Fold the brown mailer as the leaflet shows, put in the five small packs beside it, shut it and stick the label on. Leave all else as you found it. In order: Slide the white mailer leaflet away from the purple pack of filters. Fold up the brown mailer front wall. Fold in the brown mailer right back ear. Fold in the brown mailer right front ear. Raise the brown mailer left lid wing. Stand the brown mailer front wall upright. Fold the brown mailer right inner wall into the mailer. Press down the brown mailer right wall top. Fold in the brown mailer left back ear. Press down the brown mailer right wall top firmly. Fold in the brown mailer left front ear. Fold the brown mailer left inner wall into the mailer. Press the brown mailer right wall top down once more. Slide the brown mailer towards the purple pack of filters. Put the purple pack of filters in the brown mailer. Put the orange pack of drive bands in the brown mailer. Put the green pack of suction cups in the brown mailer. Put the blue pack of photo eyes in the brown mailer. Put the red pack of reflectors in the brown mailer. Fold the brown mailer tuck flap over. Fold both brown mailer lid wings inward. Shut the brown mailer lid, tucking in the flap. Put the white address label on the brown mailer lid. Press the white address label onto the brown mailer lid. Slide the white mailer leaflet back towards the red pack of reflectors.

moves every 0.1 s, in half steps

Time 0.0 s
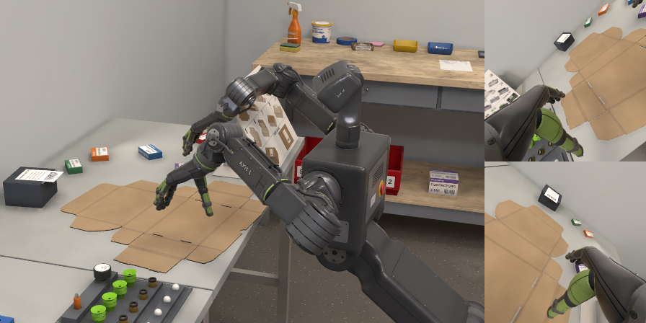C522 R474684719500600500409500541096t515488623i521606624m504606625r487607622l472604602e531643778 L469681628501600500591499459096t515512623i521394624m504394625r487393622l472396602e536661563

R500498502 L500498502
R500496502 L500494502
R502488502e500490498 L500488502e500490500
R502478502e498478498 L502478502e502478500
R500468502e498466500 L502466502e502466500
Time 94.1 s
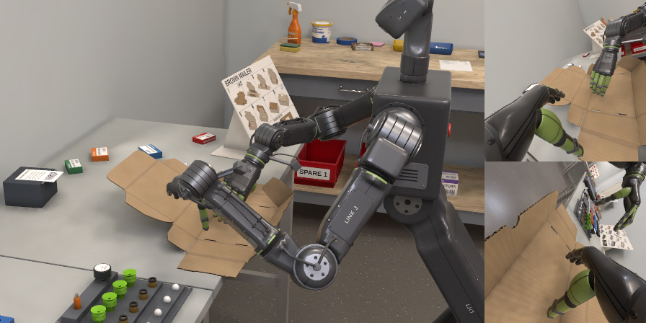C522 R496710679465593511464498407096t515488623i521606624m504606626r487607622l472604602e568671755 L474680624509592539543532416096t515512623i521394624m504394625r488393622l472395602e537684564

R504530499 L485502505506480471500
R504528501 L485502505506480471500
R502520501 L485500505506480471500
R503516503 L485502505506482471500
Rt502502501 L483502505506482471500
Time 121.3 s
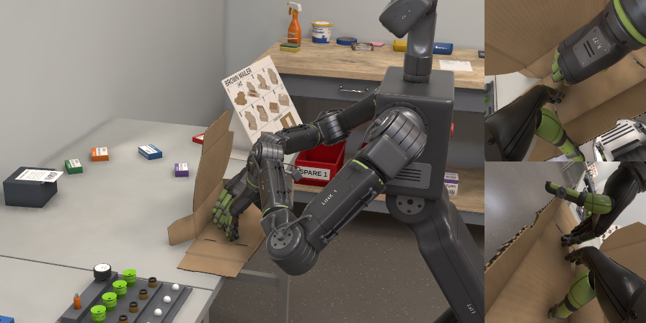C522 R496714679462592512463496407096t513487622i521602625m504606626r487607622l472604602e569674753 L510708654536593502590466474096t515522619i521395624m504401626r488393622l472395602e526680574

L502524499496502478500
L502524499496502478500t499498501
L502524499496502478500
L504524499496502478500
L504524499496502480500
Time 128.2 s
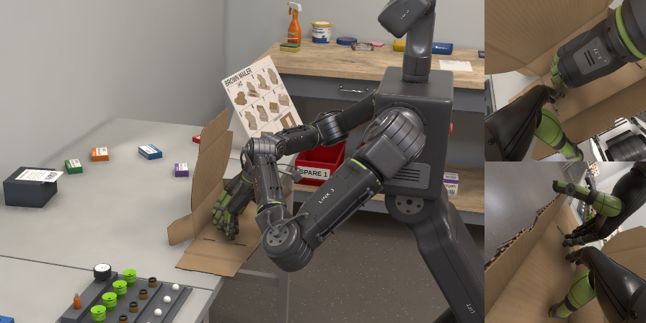C522 R496714677462592513463498407096t513489622i520603625m504606626r487607622l472604602e568674753 L511706654543590500587459474096t513517621i521395624m505386625r488393622l472395602e524679577

hold
Rt506503501i501504499 Lm500494498
R500518506498500499500i501503499
R500522506499500498500i501502499
hold
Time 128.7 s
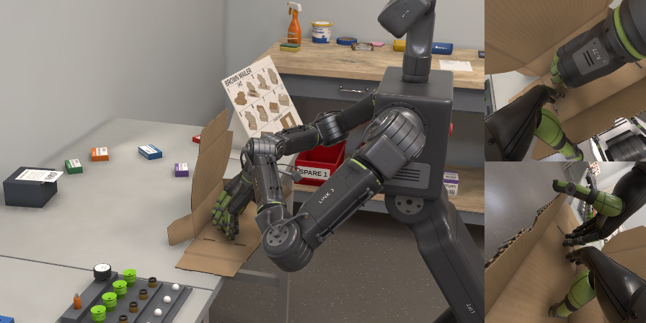C522 R496714678462592514462499407096t513490622i521607624m504606626r487607622l472604602e568674752 L511706654543590500587459474096t513517621i521395624m505386624r488393622l472395602e524679577

R500522506 Lm500493498
hold
hold
R500524506499502498500
R500526506i502502500
R500526506499502496500
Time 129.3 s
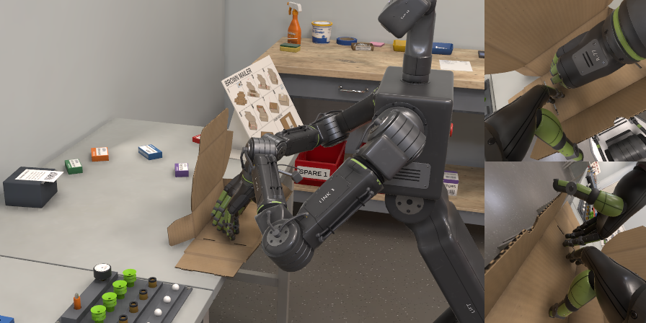C522 R496714678462591514462499408096t513490622i520607624m504606626r487607622l472604602e568674752 L511706654543590500587459474096t513517621i521395624m505385624r488393622l472395602e524679577

Lm501493498
hold
R497526505501500498500i503499501
hold
Ri503498501
Lm500493498
hold
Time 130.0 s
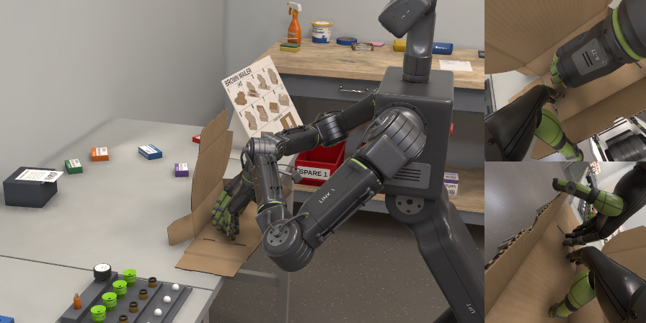C522 R496714678462591514462499408096t513489622i521607624m504606626r487607622l472604602e568674752 L511706654543590500587459474096t513518621i521395624m505384624r488393622l472395602e524679577

hold
Ri504498501
Lm501492498
hold
Ri503497501
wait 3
Ri503496502
hold
hold
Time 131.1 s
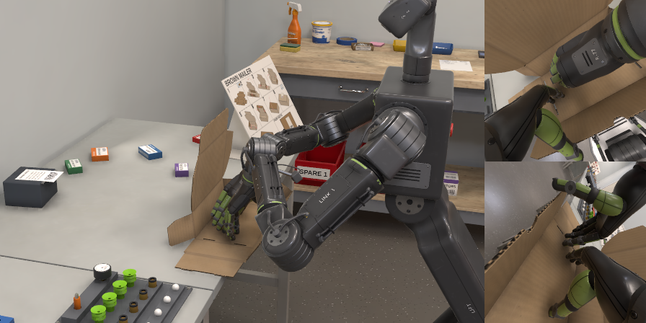C522 R495714677462591514462499408096t513489622i521606624m504606626r487607622l472604602e568674752 L511706653543590500587459474096t513518621i521395624m505384624r488393622l472395602e524679577

hold
hold
hold
Ri504496502
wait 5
L504500499t502487504i500507501m499514501r500505500l500503502
L509494495e491488492
Ri503495502 L519492488l500503502e489478478
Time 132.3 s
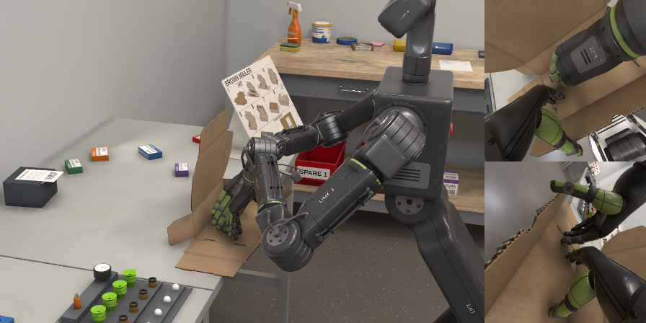C522 R495714677462591514462498408096t514489622i521606624m504606626r487607622l472604602e568674752 L512706653544590500587458474096t515509624i521401625m505394625r488397622l472398603e524678576

L530494481500500500500m499506500r500504500l500503502e493476471
L527502486497502511500t500497500i500501500m499500500e495480476
L519510492496504522500t500500499i501500500m500503500e498490488
L513514496495506526500t500501500
L513516496496506528500i500499500
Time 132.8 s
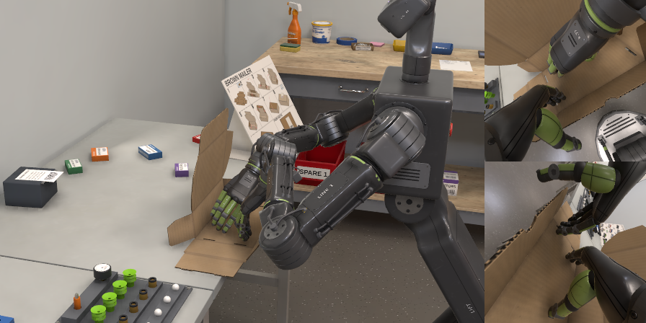C522 R495714677462591514462498408096t514488622i521606624m504606626r487607622l472604602e568674752 L518707650531595496591469473088t515504624i521402625m504401625r488401622l472401605e523674571

L513514496494506529500
L512514497496504528500
L502512499499502525500
Ri502495502 L492510502504502522500
L487510504506502519500
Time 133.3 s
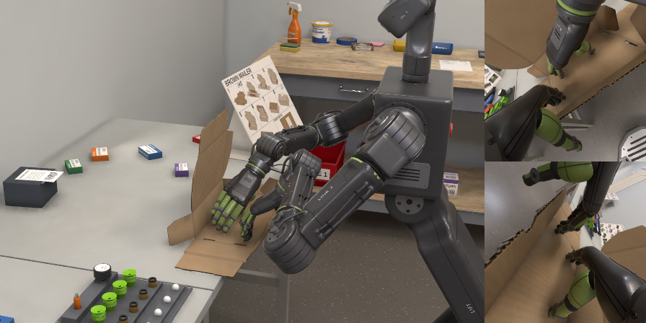C522 R495714677462591514462498408096t514488622i521606624m504606626r487607622l472604602e568674752 L519711649507600494595492470089t515505625i521401625m504401625r488401622l472401605e525677571

L487508504505500517500
L485504505
L485498505500500500500
L485496505499500496500
L483496505498500494500
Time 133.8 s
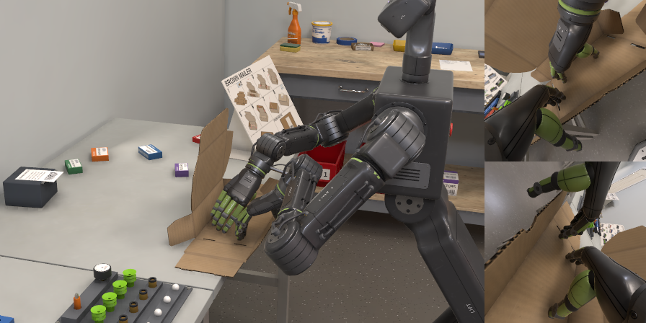C522 R495714677462591514462498407096t514488622i521606624m504606626r487607622l472604602e568674752 L515712650500600496596499470089t515505625i521401625m504401625r488401622l472401605e526677570

L481496506497500488500
L479494506494500481500
L477494507494500481500e479484515
L475494507495500483500
L477496507496500487500t500499500
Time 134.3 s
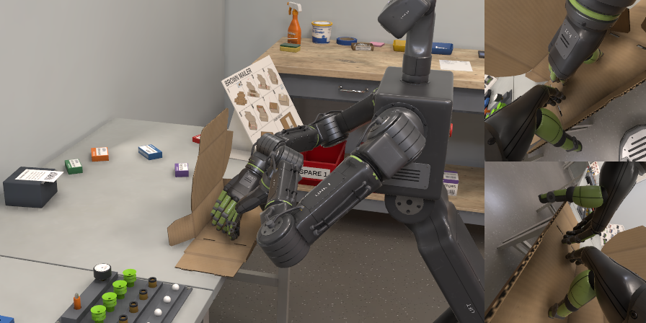C522 R495714677462591514462498407096t514488622i521606624m504606626r487607622l472604602e568674752 L510710652514599492594484471090t515506624i521401625m504401625r488401622l472401605e521674573

L479500506497500488500
L485506505t500498500
L492510502
L498514501
L498516501
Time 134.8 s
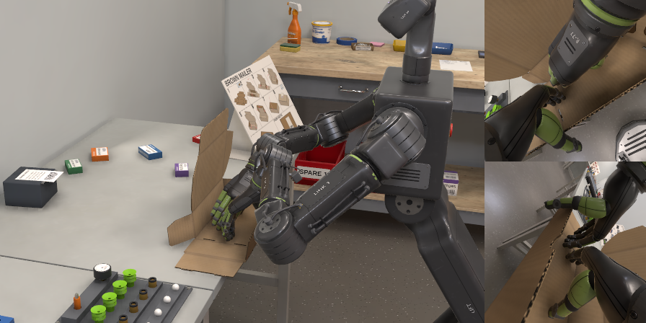C522 R495714677462591514462498407096t514488622i521606624m504606626r487607622l472604602e568674752 L507711653519598491593479471089t515506624i521402625m504402625r488401622l472401605e521673575

Ri502494502 Lt500497500
Lt500497501
Li501499500
hold
Ri503494502 Lm500498501
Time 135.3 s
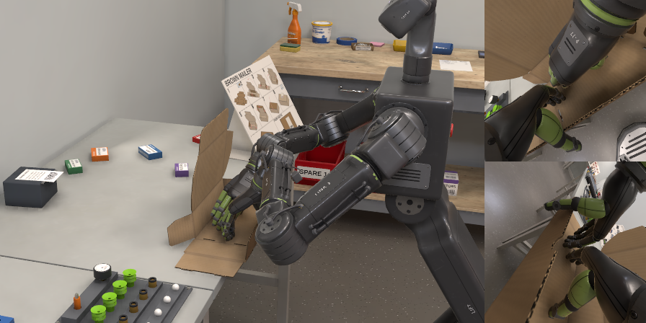C522 R495714677462591514462498407096t513488622i521606624m504606626r487607622l472604602e568674752 L507711653517598492594481471088t515505624i520403626m504402625r488401622l472401605e521674574

Li501498500
Lt501498500
L499510498i502498499m500497500
L498504499i502497499
L491502498
L483502499i500499500
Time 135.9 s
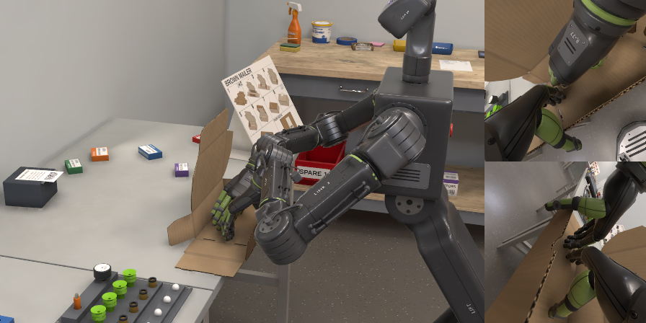C522 R495714677462591514462498407096t513489622i521606624m504606626r487607622l472604602e568674752 L507711653518598491593480470088t516504624i522400625m504402625r488401622l472401605e520673574

L483508499i499501500
L491514498
L497520497t499500500m500496500
L497526497t499500501
Ri503493503 Lm500495501
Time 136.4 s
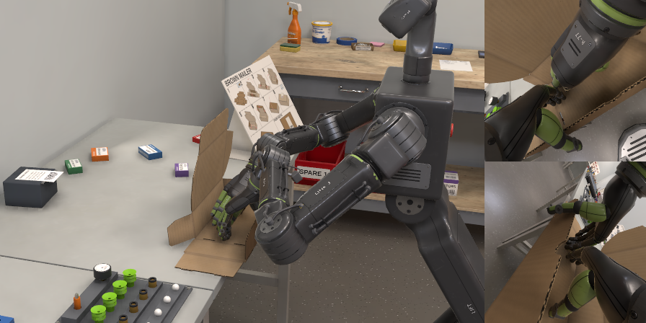C522 R495714677462591514462498408096t513489622i521607624m504606626r487607622l472604602e568674752 L505711653517598492594482470088t516506624i521402625m504404625r488401622l472401605e521673574

Lt499498501m500494501
hold
Lt499495501i499499500m500493500
Rm500501499 L499526496
Li499498500m500492500
hold
Lt501496500m500492500
Rm501501500 Lm500491501
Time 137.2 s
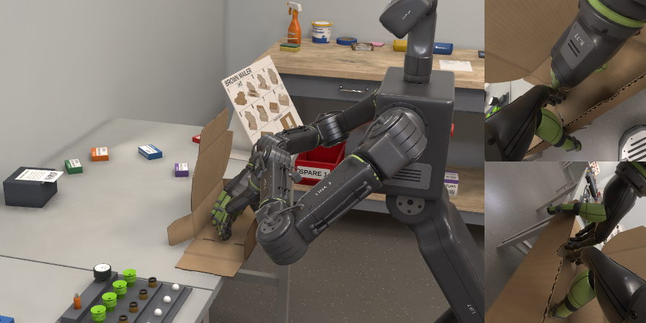C522 R495714677462591514462498408096t513488622i521606624m504607625r487607622l472604602e568675752 L505711653516598493594482470086t514504624i521403626m504403625r488401622l472401605e521673574

Ri504493502
Lm501491500
Lt501499501i500497500m501490500
Lt501500501
Ri503495502m500500501 Li500496499
Lm501490500
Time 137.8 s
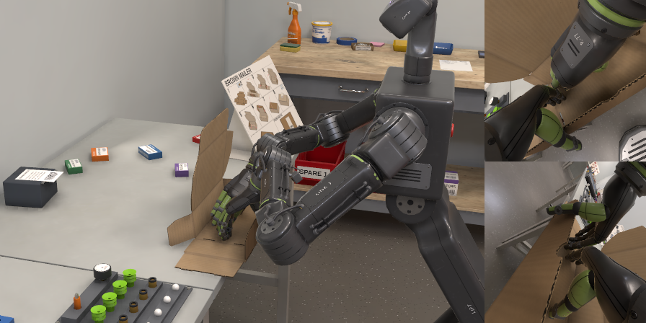C522 R495714677462591514462498408096t513488622i521604625m505607625r487607622l472604602e568675752 L505711653516598492594483470087t515505625i521403626m504403625r488401622l472401605e521673574

Lt500499500
Rm499499500 Li499496499m501489500
Ri504495502
hold
hold
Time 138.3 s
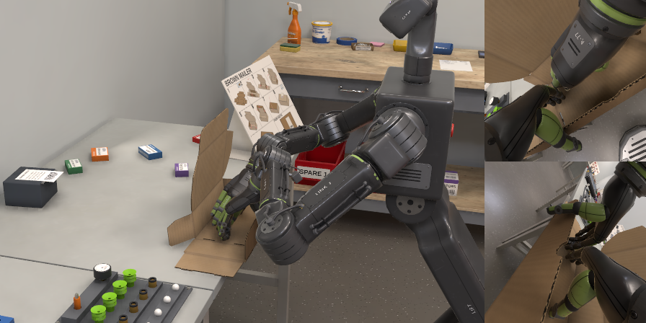C522 R495714677462591514462498408096t513489622i521605624m504606626r487607622l472604602e568675752 L505711653516598492594483470089t515505624i520399625m504403625r488401622l472401605e521673574

Lt500498501i500499499m500488500
Lm500487500
Li501500500
Li501502501
Lt500496501m500487500
hold
Lt500495500i500502500m499486499
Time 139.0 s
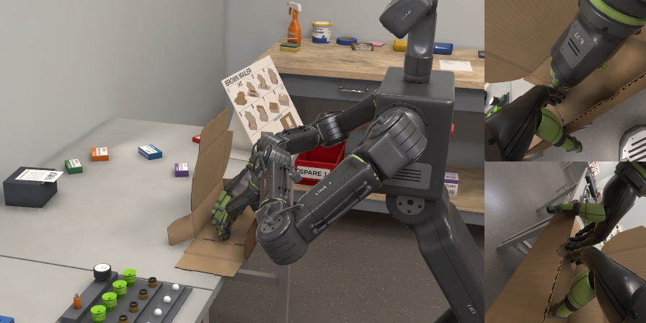C522 R495714677462591514462498408096t513489622i521605624m504606626r487607622l472604602e568675752 L505711653516598492594483470091t515507624i521400625m504403625r488401622l472401605e521673574

L499526496495500489500i500503500
Ri503495501 L499526496494500487500
L501528496494500485500
L501528496494500485500i500504501m499485500
Ri503496501m502500499 Lt500500501
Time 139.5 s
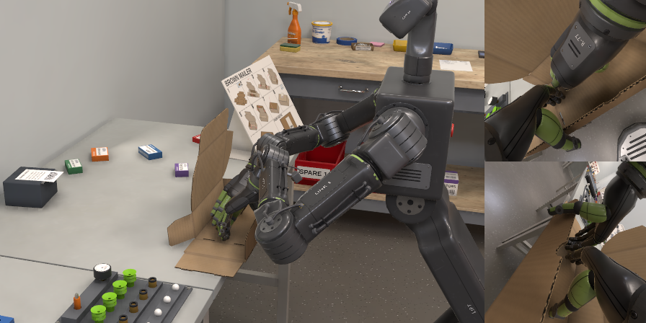C522 R495714677462591514462498408096t513489622i521605624m503606626r487607622l472604602e568675752 L505711653518598491594480471087t515502624i521399624m504402625r488401622l472401605e520673575

L500530494494500487500i501505502
Lt501500501m500485500
Rm501502500 Li501506501
Ri503497501 Lt500499500m499484499
Ri503498500m500502500 L501530496t500498500
Li501506501
Ri503499500
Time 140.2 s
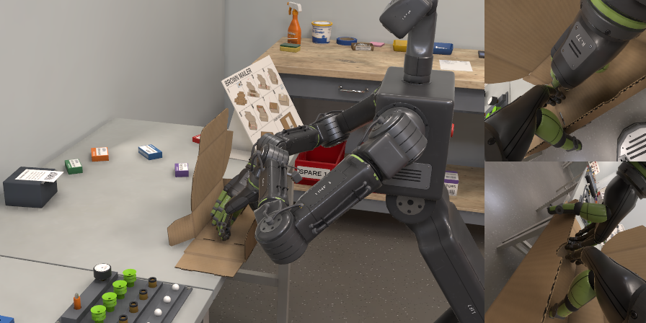C522 R495714677462591514462498408096t513489622i521605624m504606625r487607622l472604602e567675752 L505711653518598491594480471088t515504624i521400625m504402625r488401622l472401605e520673575

Ri503500500e517524489
Rm502501500e526544476 Li501507501m499483499
Ri503501499e531550470
Ri503501499e531550466 Li501507502
Re532550461
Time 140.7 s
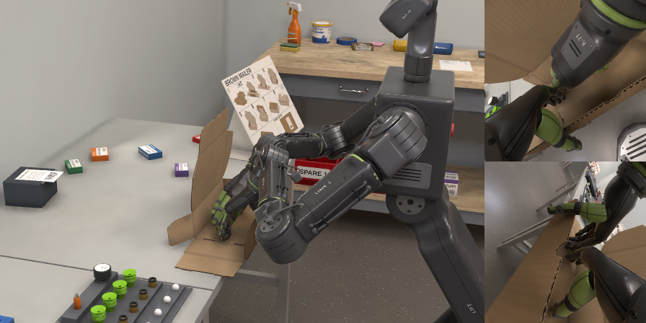C522 R495714677462591514461498408096t513489622i521606624m504607625r487607622l472604602e572683746 L505711653518598491594480471087t515504624i521402625m504402625r488401622l472401605e520673575

R502526506i503502499e529544464 Lm499482499
R500522508e518526478 Lt499500500
R500516506i504502499m499499500 L503532495
R500510506i504502499
R502496508
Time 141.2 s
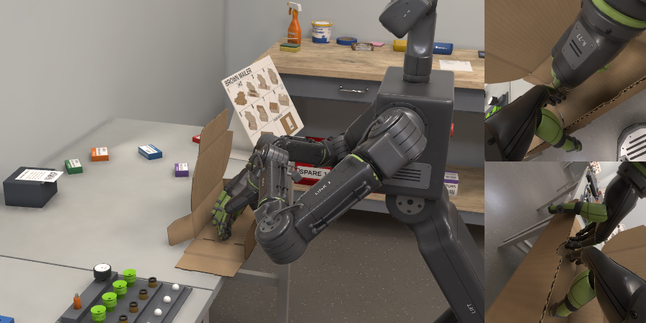C522 R496714678462591515462499408096t513490622i521607624m505607625r487607622l472604602e575688741 L505711653518598492594480471088t515505624i521402626m504402625r488401622l472401605e520673575

R508466514t505501500i503502499 Lm499482499
R513432521t501500500 Lt500499500i501504500
R512408528t497497500i498502499
R511400530i497501500
R509396529t498497500 Li500503501
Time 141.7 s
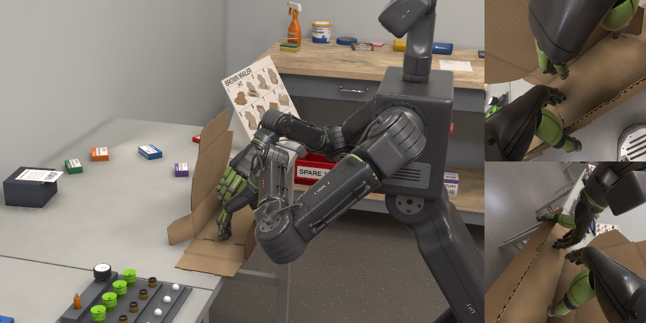C522 R499696684463592515462499408096t516489623i522604625m504606625r487607622l472604602e572682747 L505711653518598491594480471087t515505624i521404626m504402625r488401622l472401605e520673575

R512404534497502497500t499499500 Li500502501
R526436551484506496500 Li500501501m499481499
R538470566474508495500 Li500501500
R544486572467508495500e592510550 Lt501499501i500501500m499481498
R543488575467508495500e597506544 Li500500499
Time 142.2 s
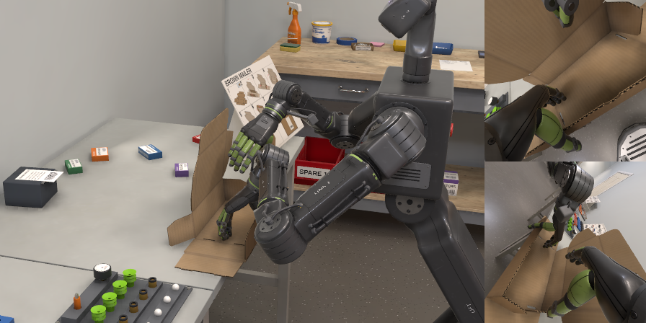C522 R508680697466594500457485411096t515488623i521606624m504606625r487607622l472604602e582678759 L505711653518598491594481471088t515505624i521404626m503402625r488401622l472401605e520673575

R543488573467510495500 Lm500481498
R543486573467510493500 Li501500500
R542486571469510493500 Li500500501
R540488572469510495500
R541488573467508495500e588494507
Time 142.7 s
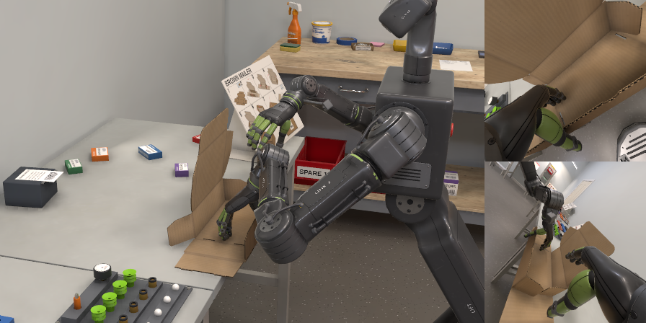C522 R521676716469592475448461424096t515488623i521606624m504606625r487607622l472604602e609676768 L505711653518598491593480471089t515505625i521403626m503401625r488401622l472401605e520673575

R543496569469510495500e583504492 Li500499500
R549530554479514500500 Lt500497501i500501500m501497501r500505500l501504502
R555562538489516505500 Lt500493501i500502500m501501500
R557576531492516507500 Lm501502500
R560580532494518508500
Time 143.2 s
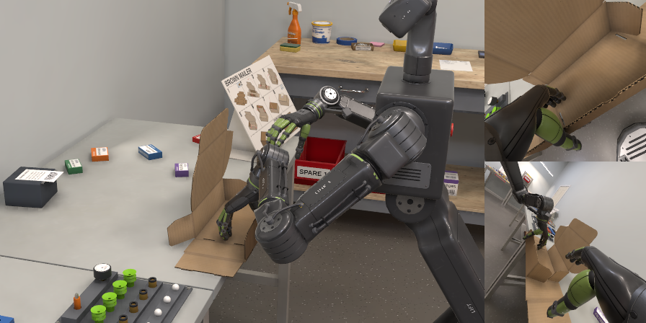C522 R536684730462584462441446440096t515488623i521606624m504606625r487607622l472604602e635681758 L505711653518598492593480470086t515503625i521403626m503402625r488406622l473404607e521673574

R562580532494518508500
R561580530492518507500 Lt500497501
R561580530492518507500 Lt500499501i501500501
R559578530494518508500 Lt501500500i501499500
R559578530494518508500 Lt501499500m500500501
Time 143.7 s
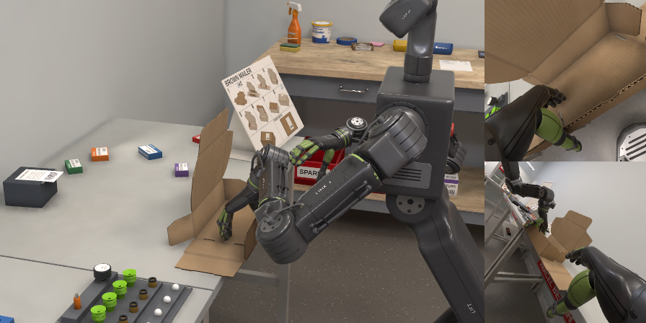C522 R553704739447577464438436455096t515488623i521606624m504606625r487607622l472604602e654688733 L505711653518598492593480470088t514506625i520403626m504403625r488406622l473405607e521673574

R554572526492516507500 Lt501495501i501501500
R531544514 Lt500495501
Lt500497501i501499500
R496502499501500498500 Lt500498500
Lt500499500i501499500
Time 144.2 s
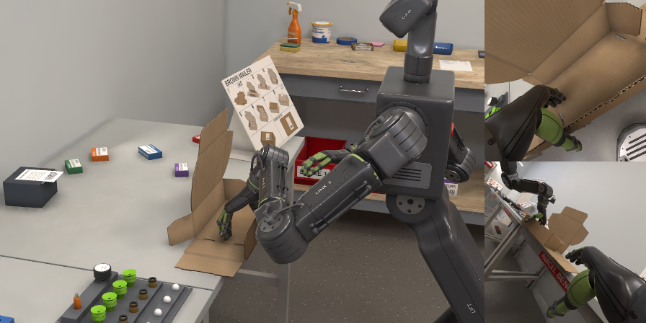C522 R561714743442574465437432462096t515488623i521606624m504606625r487607622l472604602e657689724 L505711654518598492593480470086t515505625i520404626m504403625r488406622l473405607e521673574

Lt500499500i501498500m500498500
hold
R496502499
R495528491
R494564481 Lt501500500
R495584475499502498500
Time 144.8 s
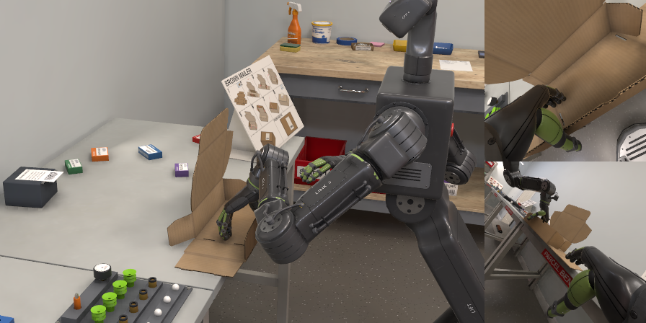C522 R560721741442574465437433462096t515488623i521606624m504606625r487607622l472604602e656691722 L505711654518598492593480470086t515505624i520404626m504404625r488406622l473405607e521673574

R495584475
R480556483
R458520494502500499500
R448500499
R446496499
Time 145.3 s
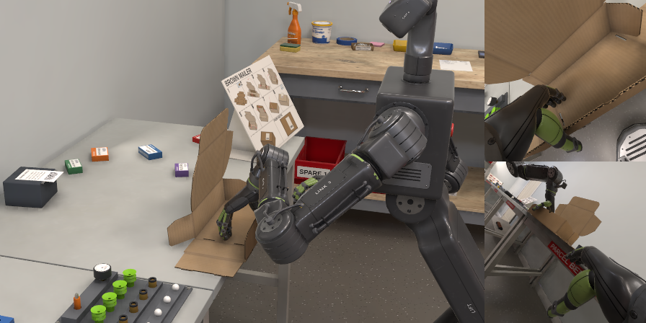C522 R554732737442574466436433462096t515488623i521606624m504606625r487607622l472604602e649696720 L505711654518598492593480470087t515506624i520404626m504403625r488406622l473405607e521673574

R446498499
R446496501
R461476501e489502518
R479452500
R489446499
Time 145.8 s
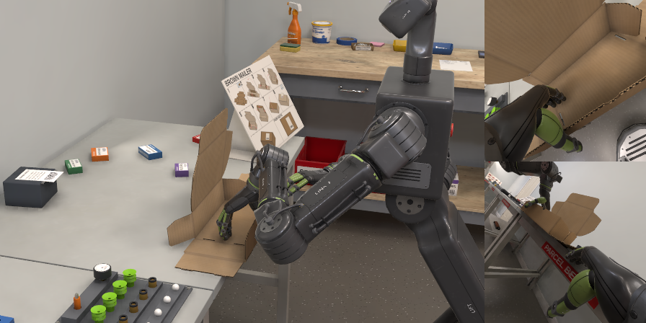C522 R543727737443575466436433462096t515488623i521606624m505606626r487607622l472604602e644697724 L505711654518598492593481470088t515507624i520404626m504403625r488406622l473405607e521673574

R488452502
R485460500m499501499
R485462498m498502499
R484462496
R485464492
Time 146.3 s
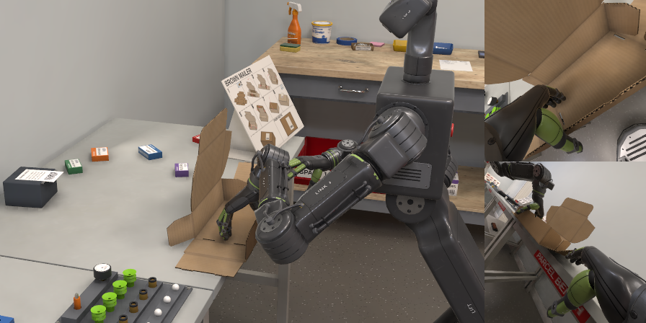C522 R541716737443575466436433462096t515488623i521606624m503606625r487607622l472604602e645696727 L505711654518598492594481470090t516508624i520403626m504402625r488406622l473405607e521673574

R484466488
R484468488
R488478493m501502500
R493490496m501502500
hold
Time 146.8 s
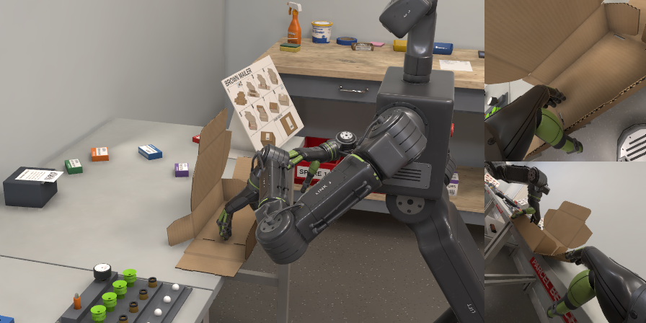C522 R539709735443575466436434462096t515488623i521605624m504607625r487607622l472604602e645695729 L505711654518598492594481470090t516508624i520403626m504402625r488406622l473405607e521673574

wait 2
R496500499
R494500500m501500500
R491500498i499501499
Ri500501500
Ri500501500
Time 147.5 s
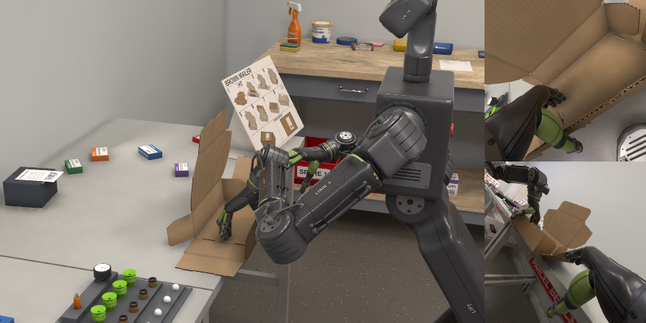C522 R538709735443575466436433462096t515488623i521605624m504607625r487607622l472604602e644696729 L505711654518598492594481470090t516507624i520403626m504402625r488406622l473405607e521673574

hold
hold
R486486494501496498500t500504501i500498501m500497500r500498500l500498501
R474472489504490493500t500517501i500488501m500488500r500488500l500491505
R469464488506488492500m500488500r500488500l500492504
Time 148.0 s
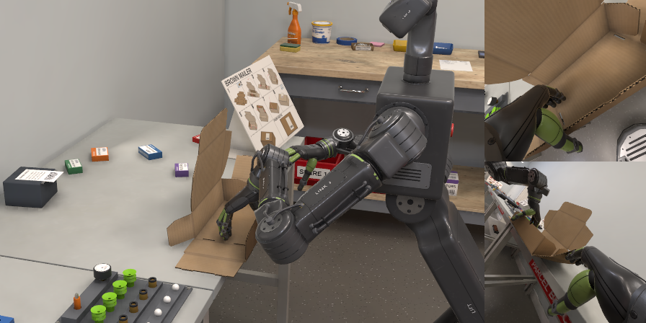C522 R537707734444575465436434460096t515490623i521603625m504605625r487605622l472603603e642695733 L505711654518598492594481470090t516507624i520403626m504402625r488406622l473405607e521673574

R469466488506488492500t500513500i500488500m500489500r500488500l500493503
R471466486506488492500t500512500i500489500m500488500r500488500l501489503
R469468486504488493500t499508500i500488500m500488500r500488500l500489502
R467474487503482495500t500506500i500499500m499500500r500494500l500497500
R467482487501478498500t501517499i500495500m500498500r500496500l499499499
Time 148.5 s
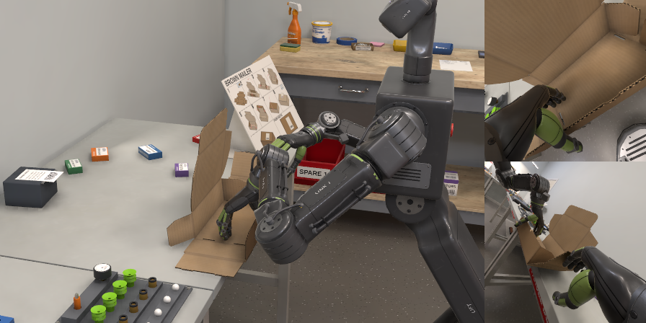C522 R529698731455581462438441448056t515512624i521582626m504584626r488584622l473582611e632692746 L505711654518598492594481470089t516507624i520403626m504403625r488406622l473405607e521673574

R464484486500474500500t502527495i500489499m500495499r500497500l499501498
R464484486500474500500t502528494i500486499m500492499
R464486486500474500500t499487501i500502500m500497500l499501499
R466486483500474500500l500501499
R468488482496474501500
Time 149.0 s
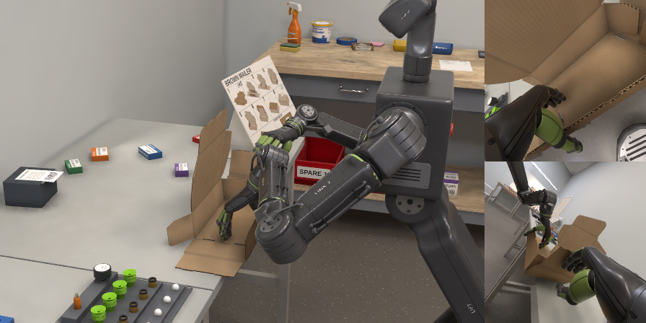C522 R522694726466581453453441434042t516521624i521578625m504579625r488581622l472583610e616691753 L505711654518598492594481470089t516507624i520404626m504403625r488406622l473405607e521673574

R470492482492474502500
R470496482493472504500t500498500m500502500l500501500
R469494480493472504500
R469494480492474502500
R473496481492474502500m500502501
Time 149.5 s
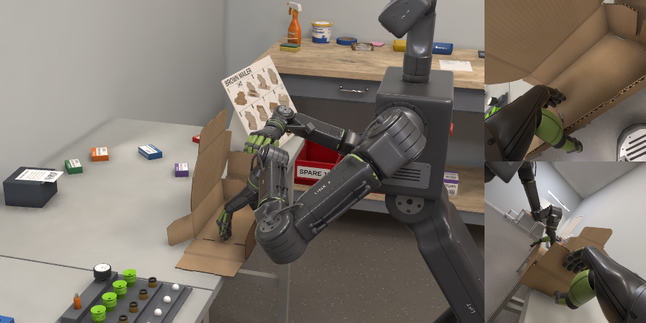C522 R515692721477576439473435429052t515513624i521581626m504580625r488581622l473583609e599689753 L505711654518598492594481470089t516507624i520404626m504403625r488406622l473405607e521673574

R481498487496484501500
Rm500502501
R496500499500500500500
hold
Rm499501499
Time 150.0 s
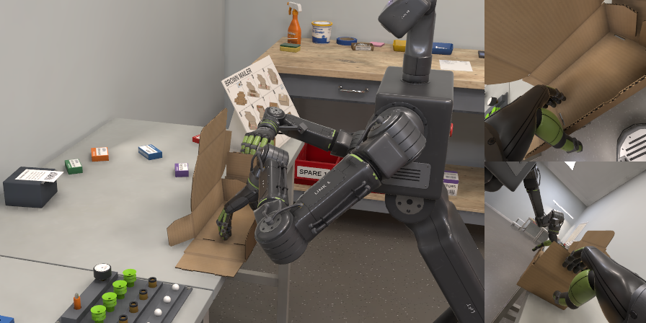C522 R513692720481574436479433429053t515513624i521581626m504581626r488581622l473583609e594689752 L505711654518598492594481470088t516507624i520404626m504403625r488406622l473405607e521673574

R496500495
R491502484496500501500
R486502475492500502500m500501500
R485502469492500502500
R485502469492500502500m501499500
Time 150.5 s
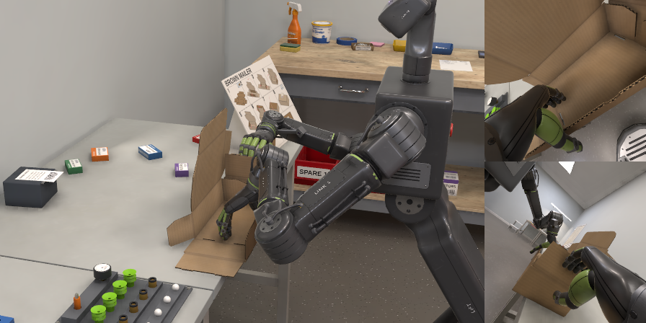C522 R512692715480571433480430432052t515513624i521580625m503582625r488581622l473583609e593691750 L505711654518598492594481470088t516507624i520404626m504403625r488406622l473405607e521673574

R486504475494500500500
R489508476494500500500
R489510476496502501500
R488512474i501504500
R487514470510500497500i501505500
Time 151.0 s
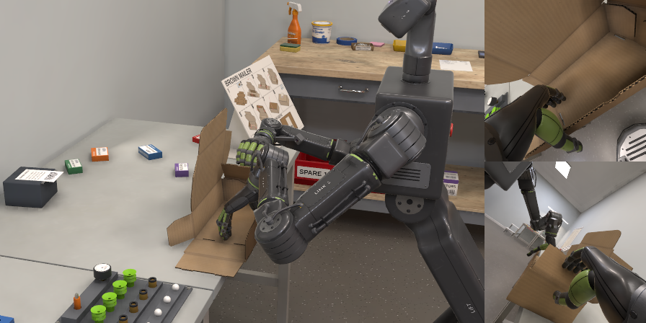C522 R510693709478568430480426435051t515513624i521577625m504581625r488581622l473583609e592693746 L505711654518598492594481470088t516507624i520404626m504403625r488406622l473405607e521673574

R486516469521500494500i501505500
R488518472523500493500i500504500
R490522480521500492500i500501500
R492522486521500492500i499499500
R493520490521500494500i500498500m499502501
